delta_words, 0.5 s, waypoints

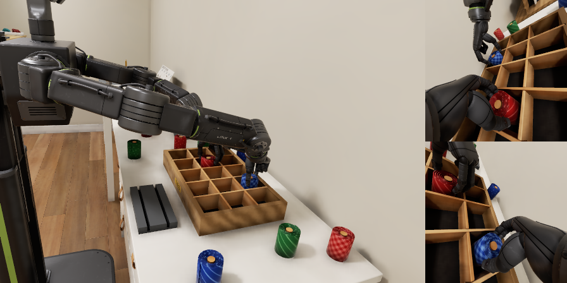R 159 416 773, 0 100 1, 40 0 92, 46, tips 13 9 104, 20 68 105, 5 66 105, -8 35 47, -18 35 43. L 24 416 893, 0 100 0, -92 0 40, 46, tips 13 -9 105, 20 -68 106, 5 -67 105, -8 -35 47, -18 -35 43. Base. Camera 488, 3 36 93, 100 -9 0

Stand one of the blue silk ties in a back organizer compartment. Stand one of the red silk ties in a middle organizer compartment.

R down 1 near 1 open 1t500499500i500501500m500501500r500499500l500500500 L down 2 tipaway 0 open 1t500501500i500498500m500499500r500501500l500500500 B500500500
